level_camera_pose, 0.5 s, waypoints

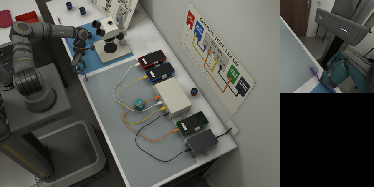R -328 1256 859, 26 93 -27, -67 -3 -74, 8, tips 14 25 90, 15 54 92, 6 37 63. Base. Camera 1300, 0 87 50, 100 0 0
R418814465526593473433497426008t500500500i500500500m500500500 B500500500

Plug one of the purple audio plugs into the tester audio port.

R423826461525593472433496426011t500498500i500502499m500500499
